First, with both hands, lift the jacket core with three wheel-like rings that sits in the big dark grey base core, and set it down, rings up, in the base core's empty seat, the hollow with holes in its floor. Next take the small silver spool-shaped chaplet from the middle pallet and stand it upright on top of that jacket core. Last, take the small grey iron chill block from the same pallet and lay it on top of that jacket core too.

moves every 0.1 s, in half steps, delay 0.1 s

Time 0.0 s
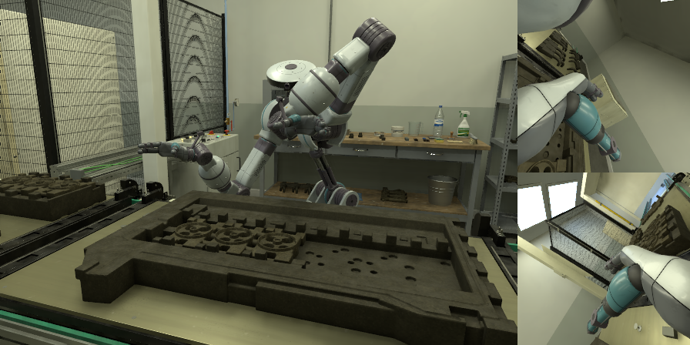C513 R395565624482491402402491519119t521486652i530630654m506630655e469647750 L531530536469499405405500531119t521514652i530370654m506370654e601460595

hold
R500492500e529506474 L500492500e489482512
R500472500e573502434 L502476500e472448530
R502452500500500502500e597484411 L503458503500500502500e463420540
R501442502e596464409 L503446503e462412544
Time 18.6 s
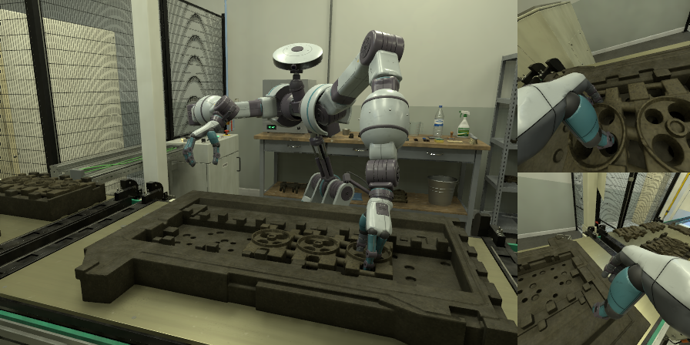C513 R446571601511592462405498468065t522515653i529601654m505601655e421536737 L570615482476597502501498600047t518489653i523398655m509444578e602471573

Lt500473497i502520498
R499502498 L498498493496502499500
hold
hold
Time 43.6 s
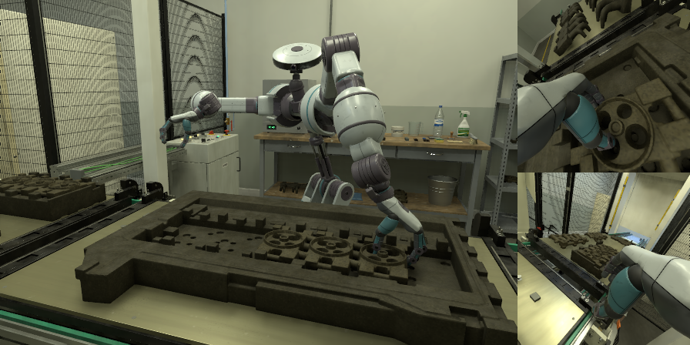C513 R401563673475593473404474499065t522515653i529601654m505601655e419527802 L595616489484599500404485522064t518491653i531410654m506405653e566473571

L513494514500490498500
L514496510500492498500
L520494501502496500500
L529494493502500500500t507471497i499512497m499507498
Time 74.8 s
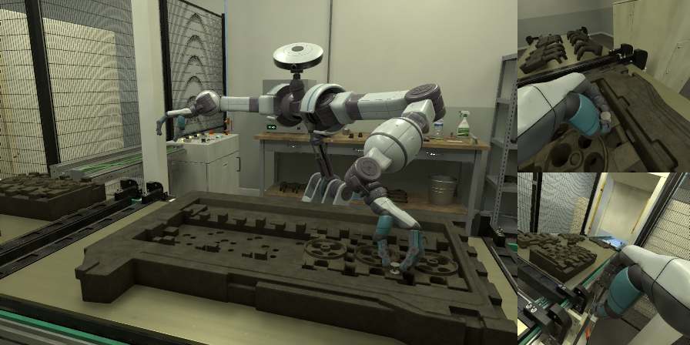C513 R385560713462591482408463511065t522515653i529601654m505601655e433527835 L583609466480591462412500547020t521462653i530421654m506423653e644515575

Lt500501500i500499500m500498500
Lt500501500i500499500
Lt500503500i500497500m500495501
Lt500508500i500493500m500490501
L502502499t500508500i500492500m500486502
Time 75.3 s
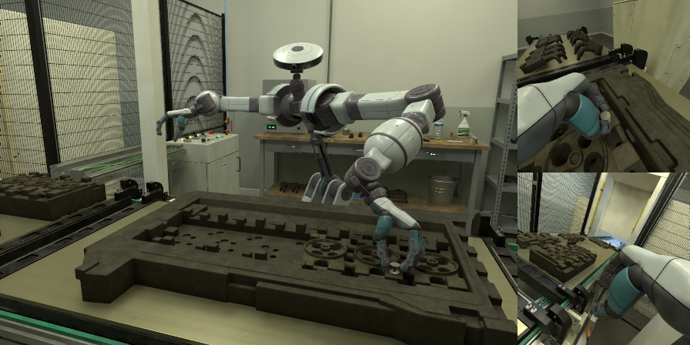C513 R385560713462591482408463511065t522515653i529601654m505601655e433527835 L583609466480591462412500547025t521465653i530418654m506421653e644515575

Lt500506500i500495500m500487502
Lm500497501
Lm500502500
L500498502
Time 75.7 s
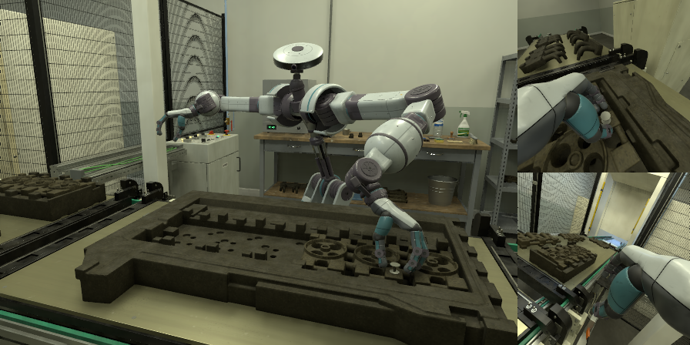C513 R385560713462591482408463511065t522515653i529601654m505601655e433527835 L584610465480591462412500547041t521472653i530412654m506409655e643515575

L500488502m500502500
L501478502
L503470505
L504466509e514492510
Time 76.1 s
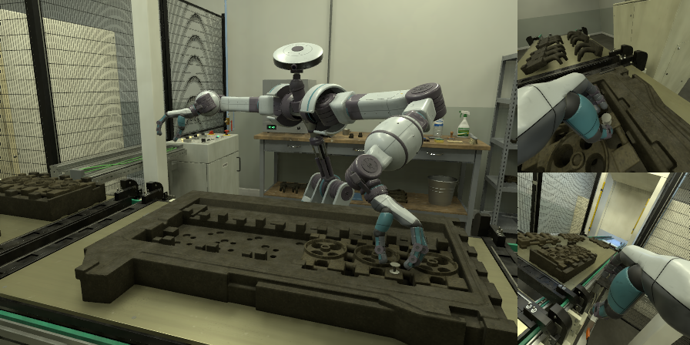C513 R385560713462591482408463511065t522515653i529601654m505601655e433527835 L584605466480590462412500547040t521472653i530412654m506412655e645514576

L506456516e523490516
L509450521
L512450519
L510460519
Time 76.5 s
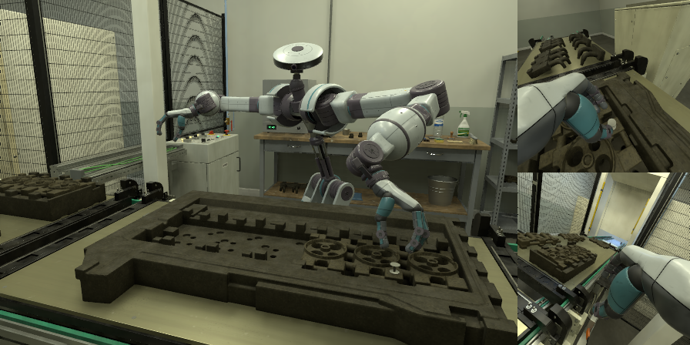C513 R385560713462591482408463511065t522515653i529601654m505601655e433527835 L586595470480590462412500547040t521472653i530412654m506412655e650510580

L507470514
L504480507
L501490502
L500498502
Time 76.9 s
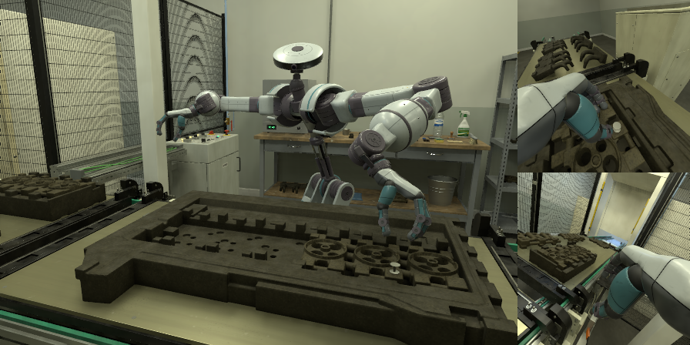C513 R385560713462591482408463511065t522515653i529601654m505601655e433527835 L587590472480590462412500547040t521472653i530412654m506412655e653508582

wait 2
Li500499500
Lt500505501i499493502m500505497
Lt500517502i497483502m500521484
Lt500529501i494470500m502532461
Lt501531499i493471498m502526451
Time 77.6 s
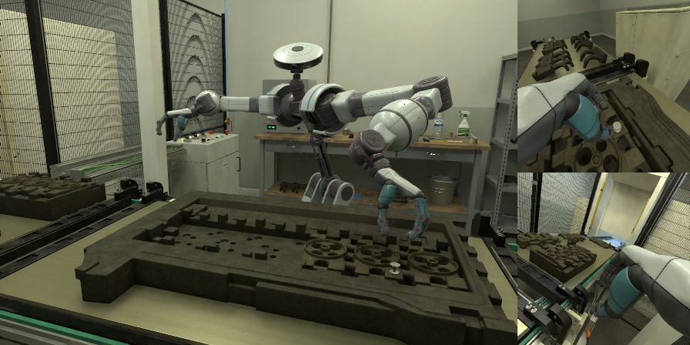C513 R385560713462591482408463511065t522515653i529601654m505601655e433527835 L587590472480590462412500547046t521479654i529404656m506421649e653508583

Lt501522497m502511463
Lt501513497i498490497m501501480
Lt500506498m500500491
hold
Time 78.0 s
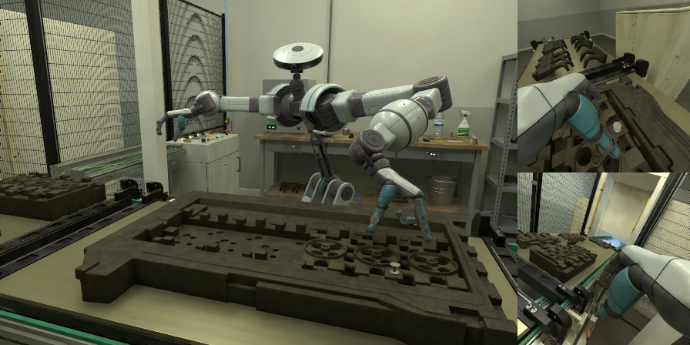C513 R385560713462591482408463511065t522515653i529601654m505601655e433527835 L587590472480590462412500547081t522512653i522374654m509446596e653508583

Lm500500498
hold
L498500501t500493501i499502500
L487500509499504498500t500489501i499506500
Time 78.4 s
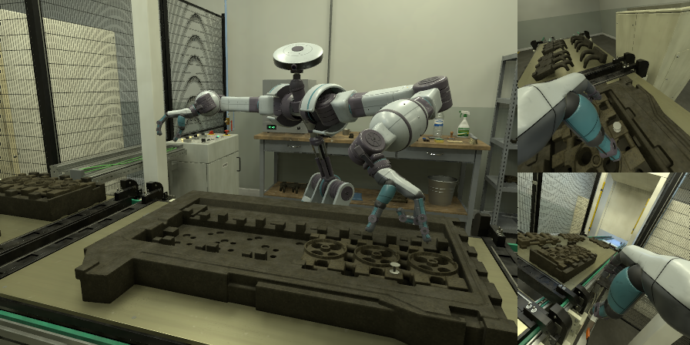C513 R385560713462591482408463511065t522515653i529601654m505601655e433527835 L587590472480590462412500547080t522512652i522377655m508446593e653508582

L472500520499512496500t500488501i500507500
L450500535498520491500t500489501i500506499
L432500549497526489500t500490500i500504498e500502500
Re501494502 L419500560495530488500t500489500i500505499e500504500
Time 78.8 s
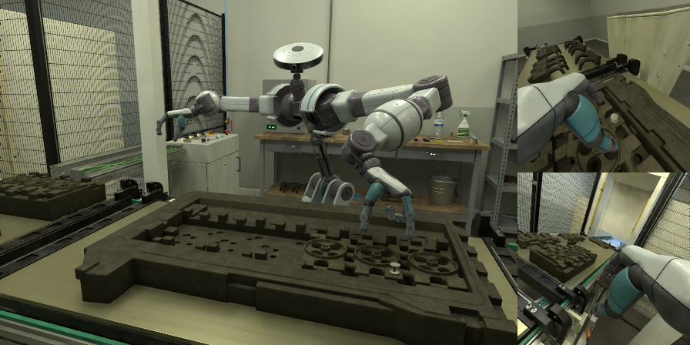C513 R385560713462591482408463511065t522515653i529601654m505601655e433527835 L577590480481591463419506558060t522497653i522388655m508446593e652507582

L414500562495534486500t500489500i500507500e497500497
L411502564495536486500t500489500i500509500e488504491
L411506564497536487500t500489500i500510500e486510488
L411502564497536487500t500490500i500510500
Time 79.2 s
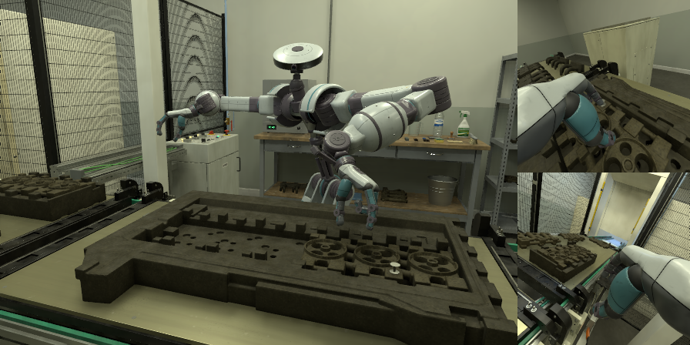C513 R385560713462591482408463511065t522515653i529601654m505601655e433526835 L558590494481591464438517577041t522483653i522398655m508446593e650509581

L411502564497536487500t499491500i500511500
L411502564497534487500t500502500i500501500
L411502564497534489500t500498499i500505499m500500498
L411502564497536489500t500501500i500503500m500500501
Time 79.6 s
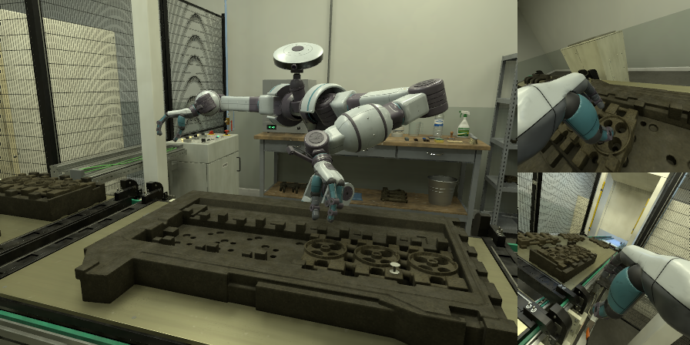C513 R385560713462591482408463511065t522515653i529601654m505601655e433526835 L539590508481592466462525589032t521478653i522406655m509446592e645511577

L411502564495536486500t500496500i500505500m500500501
L411500564495536486500t500500501i500501500m500500501e471536478
L411502566497536487500t500495499i500505499m500500498
L409502563497534487500t500499500i500501500m500499500
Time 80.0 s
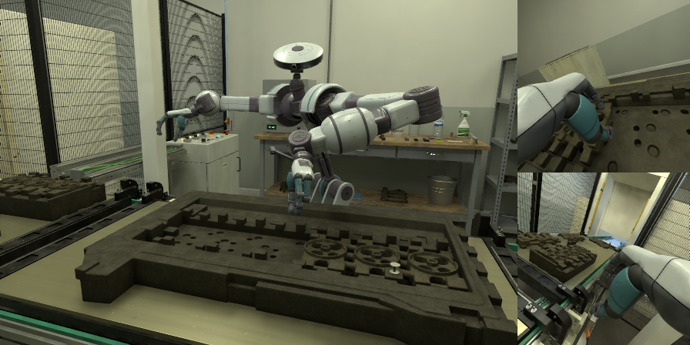C513 R385560713462591482408463511065t522515653i529601654m505601655e433526835 L520590523482593468490531595027t521475653i522410654m509446593e639518572

L411504564497534487500t500499500m500500501
L411502564497536489500t500497500i500503500m500500499
L411500566495536488500t500499500i500501500m500500501
L411502566495536486500i500499500
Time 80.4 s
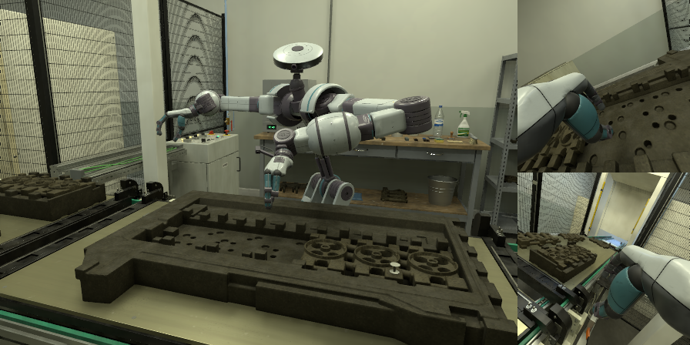C513 R385560713462591482408463511065t522515653i529601654m505601655e433526835 L501591537484594469518534592023t521472653i522412655m509446592e628526567

L411502564497536487500i500498500m500500501
L411502564497534487500
L411502566497534489500
L411502566497536489500
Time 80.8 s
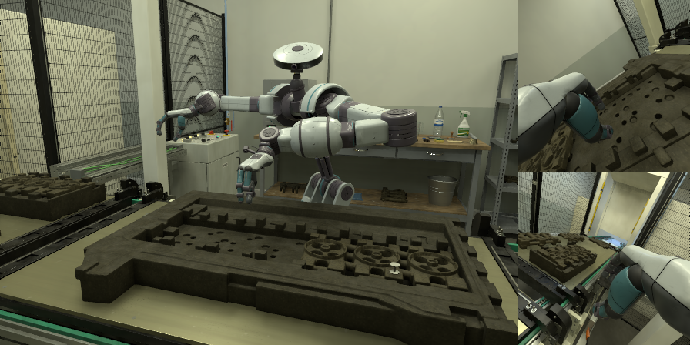C513 R385560713462591482408463511065t522515653i529601654m505601655e433526835 L481591551486594469544534583025t521473653i522411655m509446593e614537562

L411502564495536486500
L411502564495536486500e422536488
L411502566497536487500e420530490
L411500566497536487500e419530494
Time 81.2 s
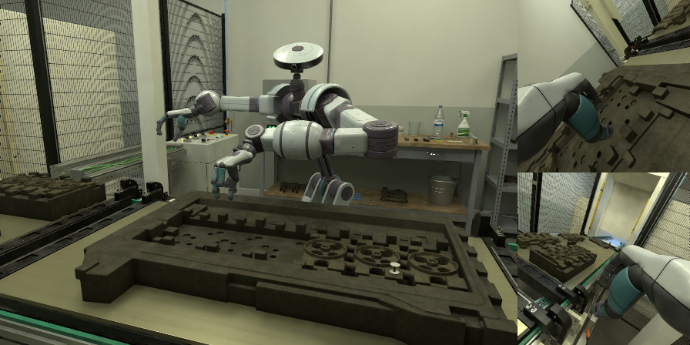C513 R385560713462591482408463511065t522515653i529601654m505601655e433526835 L462591566488594469568530566025t521473653i522410655m509446593e597545560

L411500566497534489500e416530497
L411498564497534489500
L411504566497536487500
L411502566497536487500
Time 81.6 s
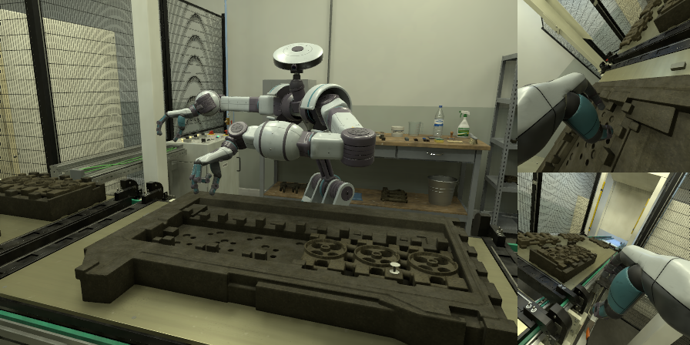C513 R385560713462591482408463511065t522515653i529601654m505601655e433526835 L443591580489595469586524545025t521473653i522410655m509446593e578552560

L411502566497536487500
L411500564497536489500
L411500564497534489500
L413502566495534488500
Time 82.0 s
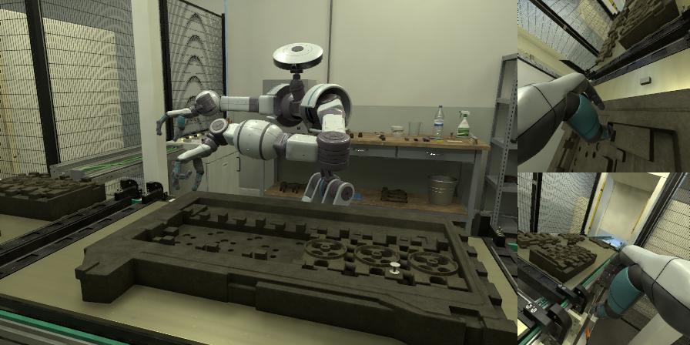C513 R385560713462591482408463511065t522515653i529601654m505601655e433526835 L424591594491594468597516520025t521473653i522410655m509446593e557554563

L411500566495536486500
L411500564497536487500
L411504564497534489500
L416520555497532489500
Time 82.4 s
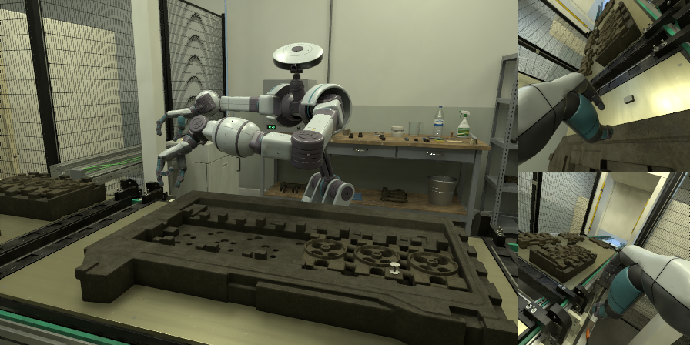C513 R385560713462591482408463511065t522515653i529601654m505601655e433526835 L407591607493594467600507497025t521473653i522410655m509446593e541554567

L419536541498528491500
L435558518500520494500
L451572498500512498500
L469574484500506500500
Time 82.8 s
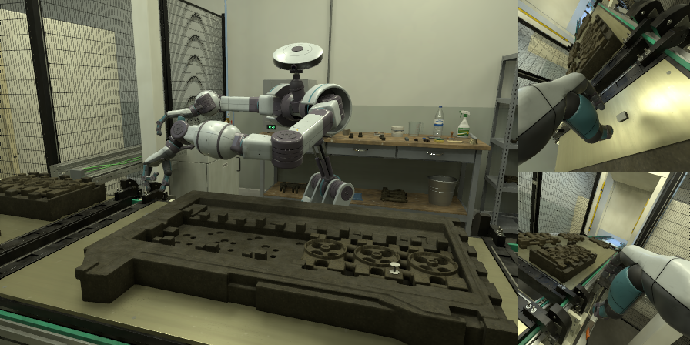C513 R385561713462591482408464511065t522515653i529601654m505601655e433526835 L390602614493594466598499478025t521473653i522410655m509446593e523556577

L482564481e494510507
L490546483e498492500
L495530488e499490498
L498518493e500496498
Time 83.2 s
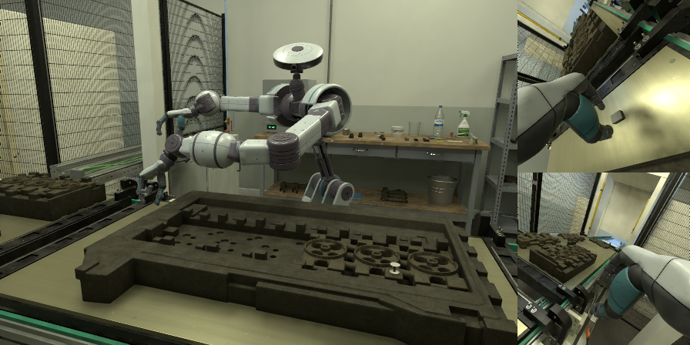C513 R385560713462591482408463511065t522515653i529601654m505601655e433526835 L386613611493594466597499477025t521473653i522410655m509446593e521556578

hold
hold
L502500500
hold
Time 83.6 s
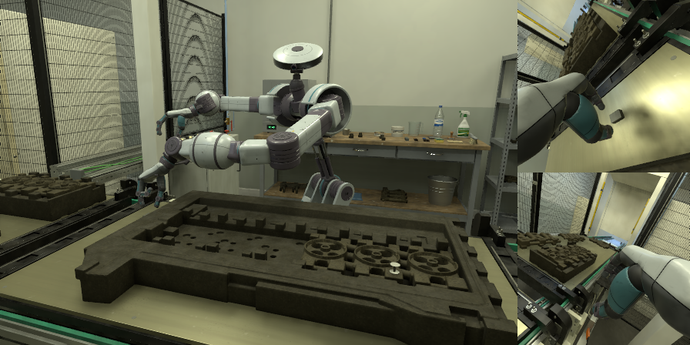C513 R385560713462591482408463511065t522515653i529601654m505601655e433526835 L386614610492594466597500477025t521473653i522410655m509446593e521556577

hold
L493512502500502500500
L488526505502504500500
L491536504502504500500e493500504
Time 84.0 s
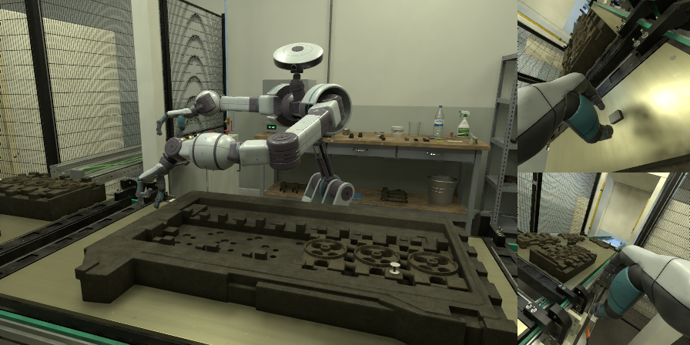C513 R385560713462591482408463511065t522515653i529601654m505601655e433526835 L385616611492594467597500476025t521473653i522410655m509446593e521558578

L494534499500504500500e494486500
L497528495e496490501
L500526494
L500524494
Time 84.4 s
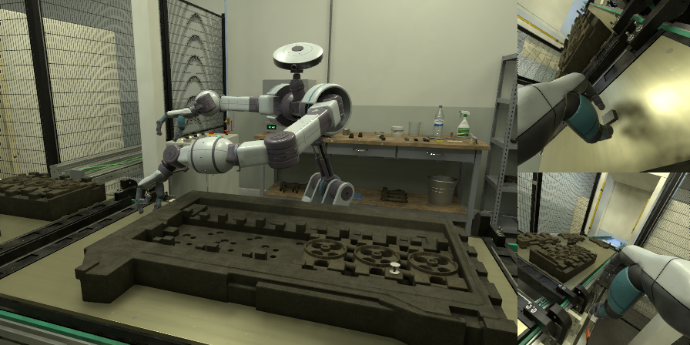C513 R385560713462591482408463511065t522515653i529601654m505601655e433526835 L384623611491594467597500474025t521473653i522410655m509446593e520556579

L500520494
hold
L500504498
hold
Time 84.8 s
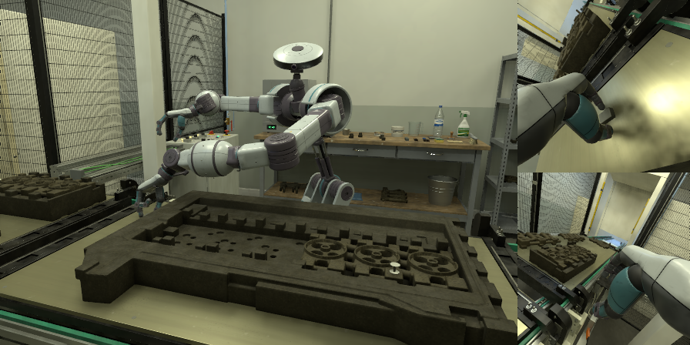C513 R385560713462591482408463511065t522515653i529601654m505601655e433526835 L384625610491594467597500474025t521473653i522411654m509446593e520557579

hold
L499502498t500498500i500501500
L497500497t500495500i500504500
hold
Lt500496500i500504500
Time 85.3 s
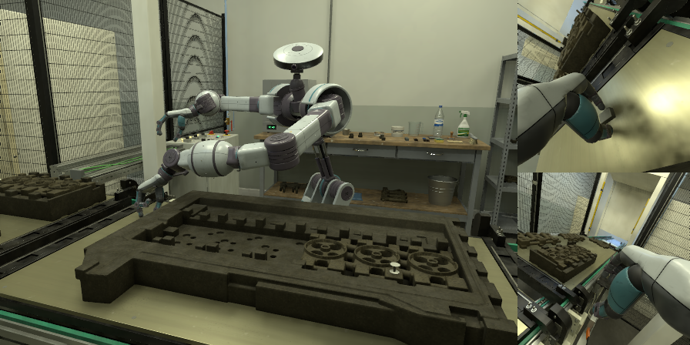C513 R385560713462591482408463511065t522515653i529601654m505601655e433526835 L384625610491594467597500474021t521470653i522413655m509446593e520557579

L500498500t500497500i501504500
Lt500497500i501504500
L500500500t500496500i501504500
Li500504500
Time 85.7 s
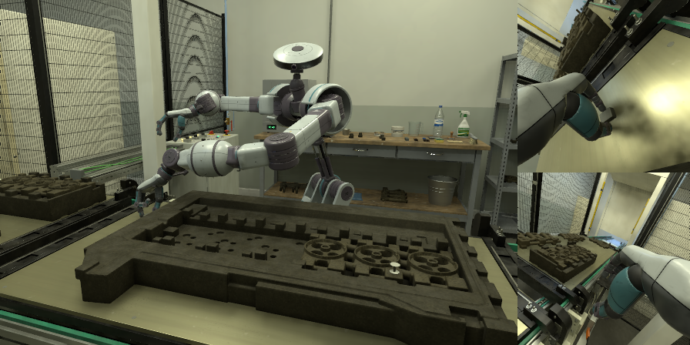C513 R385560713462591482408463511065t522515653i529601654m505601655e433526835 L384625610491594467597500474015t522466653i523417655m509446593e519557579

Lt500496500i500504500
Lt500496500i500504500
Lt500499500i500499500
Lt500496499i501505499m500500499
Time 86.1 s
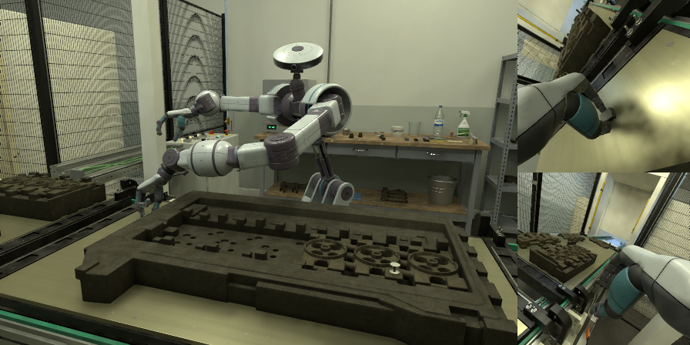C513 R385560713462591482408463511065t522515653i529601654m505601655e433526835 L384625610491594467597500474010t522463653i523419655m509446593e519557579

Lt501490497i502512497m500501496
Lt501485495i502517495
L500498500m500500496
L500488500t501485496m500500496
L500476500m500500496
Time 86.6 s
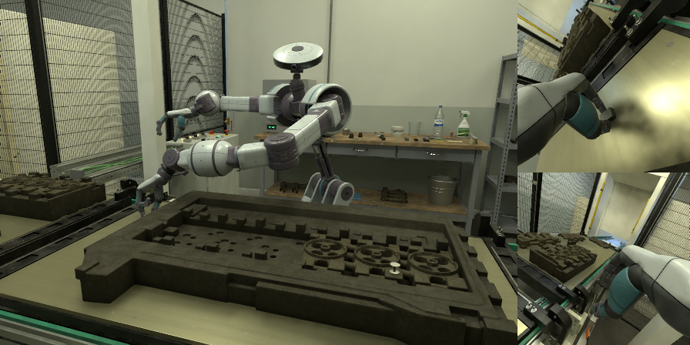C513 R385560713462591482408464511065t522515653i529601654m505601655e433526835 L384624610491594467597500474007t522461653i523422655m509446588e520557579

L500458500m500500496
L500440500m500500496
L498418500
L500404500m500500496
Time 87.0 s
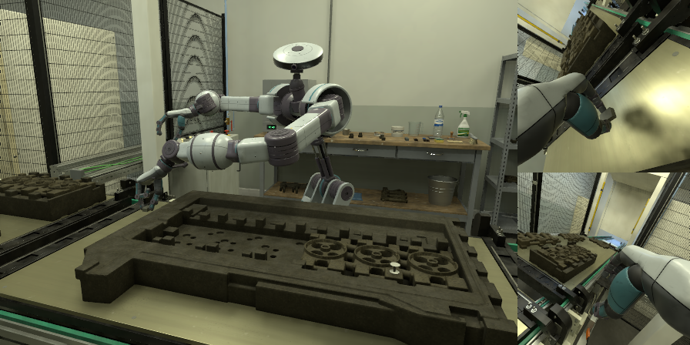C513 R385560713462591482408463511065t522515653i529601654m505601655e433526835 L384612609491594467597500474007t522461653i523421655m509446583e520551577

L508394494500498500500
L520398485500496500500
L544422464500490498500m500498498
L565448447502486499500
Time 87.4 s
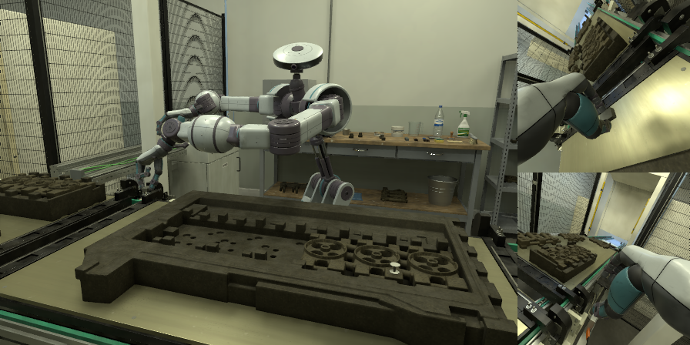C513 R385560713462591482408464511065t522515653i529601654m505601655e433526835 L389591606492594466597500478008t522461653i523421655m509445579e524542573

L579474436500484500500
L583490433500484500500
L585500433500482498500
L586500431500482498500
